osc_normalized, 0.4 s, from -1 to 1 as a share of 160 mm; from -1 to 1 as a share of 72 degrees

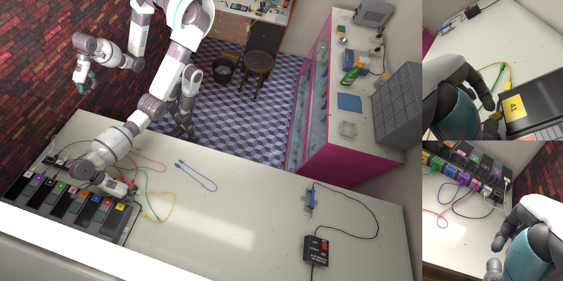R 548 -53 199, 0 -1 -100, 94 34 0, 2, tips 24 42 133, 27 75 135, 9 54 93. L 741 542 60, 1 12 -99, 60 -80 -9, 4, tips 24 -40 133, 29 -75 136, 9 -56 85. Base. Camera 647 985 1102, -37 -34 -86, -73 68 5

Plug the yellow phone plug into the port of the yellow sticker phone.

[0.000, 0.000, 0.000, 0.000, 0.000, 0.000, 0.97, 0.000, 0.000, 0.000, 0.000, 0.000, 0.000, 0.000, 0.000, 0.000, -0.036, -0.022, -0.011, -0.030, -0.042, -0.007, 0.94, 0.003, -0.007, 0.000, -0.010, 0.001, -0.006, 0.000, 0.008, 0.035, 0.000, 0.000, 0.000]
